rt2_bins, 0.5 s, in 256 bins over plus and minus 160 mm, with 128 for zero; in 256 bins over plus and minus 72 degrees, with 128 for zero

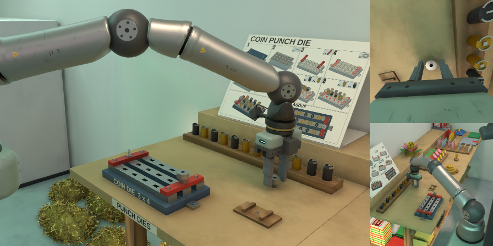R 597 -443 22, 0 0 -100, 99 -15 0, 40. Base. Camera -116 -861 405, 67 69 -29, 72 -69 1

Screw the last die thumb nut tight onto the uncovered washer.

0 127 129 137 128 128 130 255 128 128 128
